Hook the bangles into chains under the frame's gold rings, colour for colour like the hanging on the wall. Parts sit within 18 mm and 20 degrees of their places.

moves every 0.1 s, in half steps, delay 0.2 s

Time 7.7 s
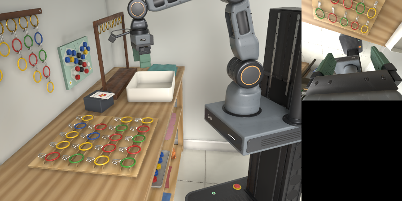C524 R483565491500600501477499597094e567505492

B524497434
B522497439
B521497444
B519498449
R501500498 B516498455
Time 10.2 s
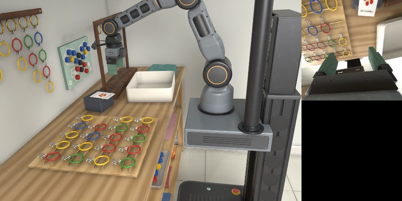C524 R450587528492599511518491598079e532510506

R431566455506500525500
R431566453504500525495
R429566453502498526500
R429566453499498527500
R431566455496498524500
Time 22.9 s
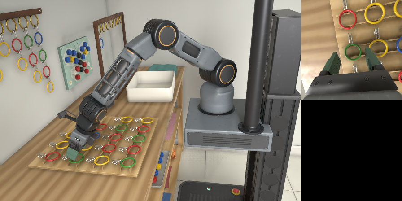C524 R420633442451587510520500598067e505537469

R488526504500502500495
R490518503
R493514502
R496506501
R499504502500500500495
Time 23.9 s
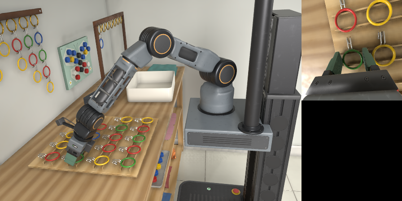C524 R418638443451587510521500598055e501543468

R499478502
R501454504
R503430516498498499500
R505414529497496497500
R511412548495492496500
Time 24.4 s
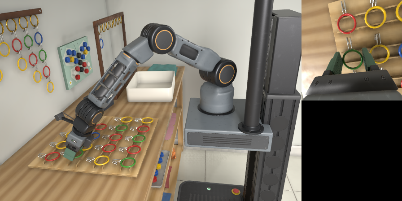C524 R418629445451587509520501598054e504537471

R516418560492492497500
R518426572490492499500
R520432579489492501500
R522440584491494501500
R523448588493494502500
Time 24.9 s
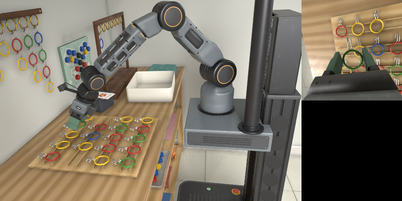C524 R422608462452588499513508599054e516520484

R522454592492496504500
R523458594494498506500
R525460595495498509500
R527462596497498509500
R529462596498500512500
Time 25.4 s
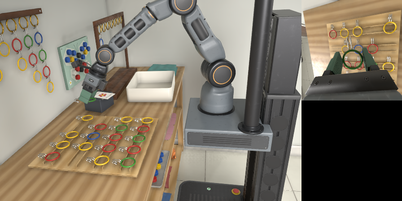C524 R430594489448585490508517598054e529511497

R529464594499502515500
R531464595501504515500
R535466596503506516500
R537468597505506516500
R537470597505506516500
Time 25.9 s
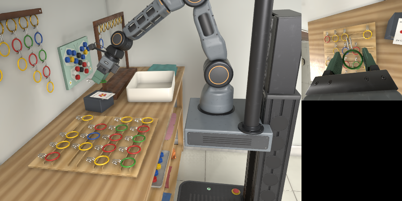C524 R439584516435576491508518598054e542506503

R534472598507506517500
R532472598508508520500
R527474600507508522500
R520474602507506522500
R507476604507504523500
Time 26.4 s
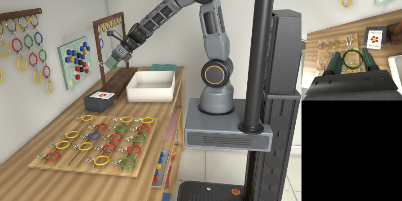C524 R447576540423564499511515598054e551504505

R496476604507504528500
R487478606509504530500
R481478606510502533500
R479480605510502533500
R479482607512504534500
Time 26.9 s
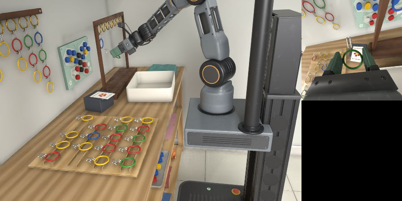C524 R445570569409541505510511599054e544507516

R477486606514506534500
R476490602514508532500
R472494588512508527500
R471498568509506522500
R469500542506504515500
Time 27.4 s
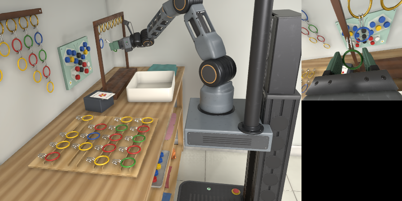C524 R439566599401509513514502599054e534517534

R472502520504502508500
R484500505
hold
R499500497
hold
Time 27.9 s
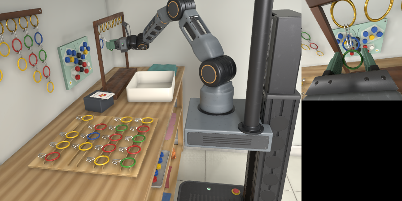C524 R434566603401504515515500599054e530522539

hold
hold
R491514501500498500500
R480528502
R476536502
R478532503
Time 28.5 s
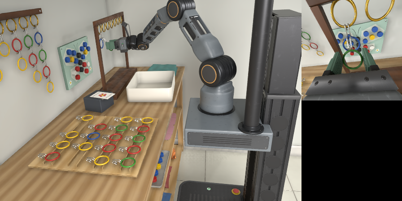C524 R433568603401504514514500599054e528524540

R485528501
R491524501
R500520500
R504518499500500500513
R506512500
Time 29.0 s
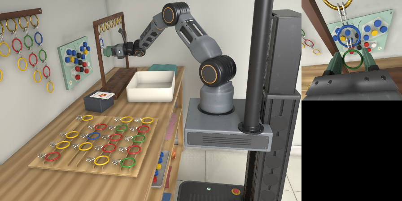C524 R428576604401504514514500599054e525529543

R504506499
R503504499
hold
hold
hold
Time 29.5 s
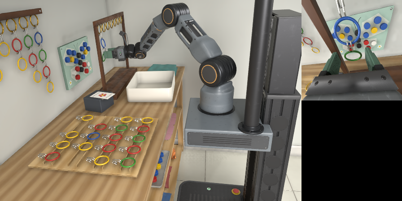C524 R429579604401504514514500599067e525529543

hold
hold
hold
R522500497
R549500491499500497500
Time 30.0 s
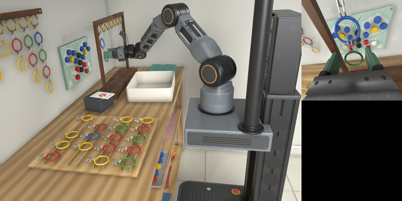C524 R429579604401504514514500599067e525529543

R577498480497498490500
R589498469494496481500
R584500457491494471500
R570504450489494465500
R551510443489494465500
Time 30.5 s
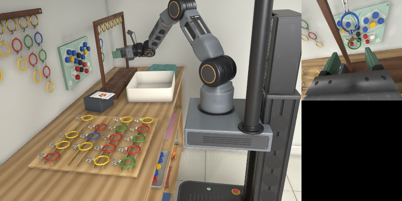C524 R447579598402514512513502599067e536518537

R538512439489494465500
R522514434487492464500
R509514429487490464500
R498516425489492463500
R490516423491492463500
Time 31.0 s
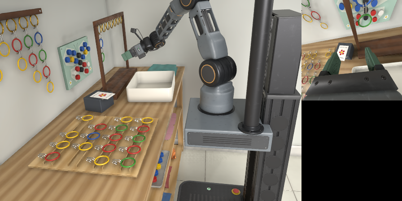C524 R458582582412547503508510599067e544509523

R484516423491492463500
R478520423493494464500
R473524419494494462500
R471526416494494462500
R473528419494494462500
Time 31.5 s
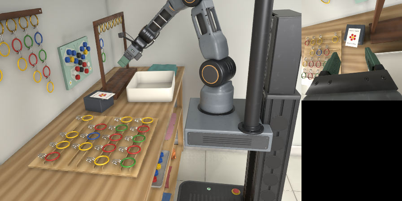C524 R454587560433574493506515599067e542508515

R470528420496496463500
R467530421498498463500
R465532423498500463500
R464536426496500461500
R465540429496502461500
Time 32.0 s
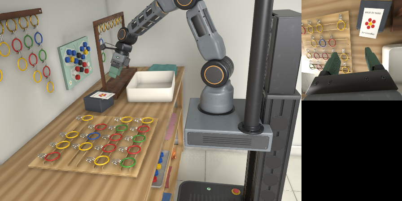C524 R445595538464593489509515599067e531511512

R466546432498502461500
R468548432498502463500
R473554432500502464500
R479558432502502463500
R487564432502502463500
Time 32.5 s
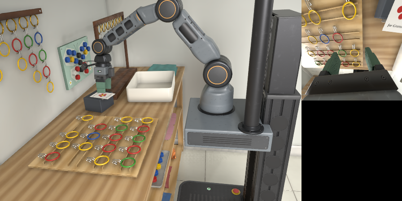C524 R436607519500599488516512598067e510524509

R492568436504502463500
R498566444504502470500
R505562455504502476500
R507550473503500486500
R504534487500500494500
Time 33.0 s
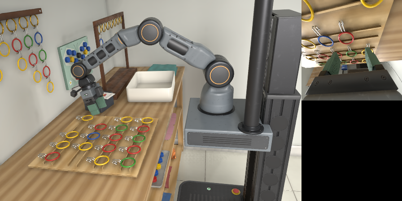C524 R434625502532594492520502598067e494543502

R501516496
R500504500500500500500
R500500500
hold
hold
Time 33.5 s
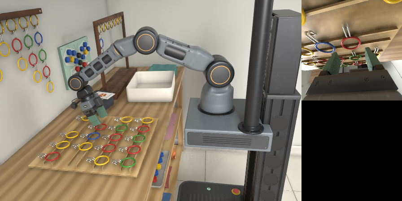C524 R434631499537593493520500598067e492547501

R504514501
R506528502
R506532502
R504528499500500500495
R504522499
R502516501
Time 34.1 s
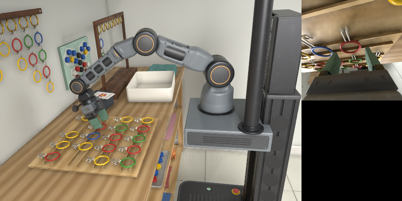C524 R435636500537593492520500598067e491549501

R500508500
R500504500
R500500500500500500495
hold
R500500500500500500495
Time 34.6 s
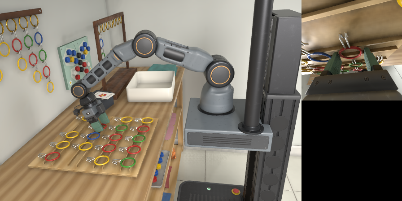C524 R436639499537593492520500598057e490550501

hold
R500500500500500500495
hold
hold
R499478502
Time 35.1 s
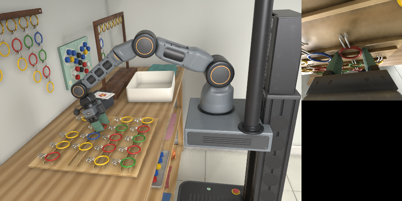C524 R436639499537593492520500598054e490550501

R500454506497500503500
R504434525492500510500
R507428547488500517500
R510436571487504521500
R513452587487506521500
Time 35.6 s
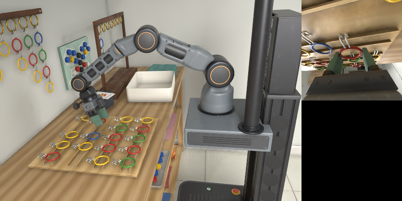C524 R436629503532594489520505598054e496539505

R512460595488506523500
R512464597489506526500
R513466599492506529500
R513466599496506530500
R513466599500506530500
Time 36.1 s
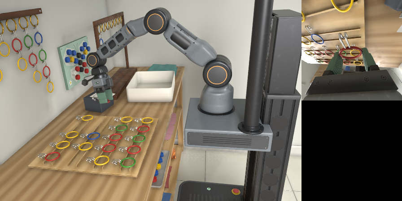C524 R440615530506597475521523595054e508528518

R512466601502504530500
R512466603506504532500
R513466604511504531500
R513466604515504530500
R513466604518504529500
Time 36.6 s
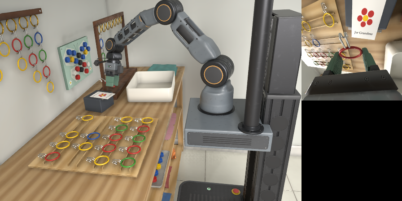C524 R443607556479595478518526595054e520522527

R512466603518504527500
R509464604521504524500
R502466606524504523500
R491468602524504523500
R475474587523500520500
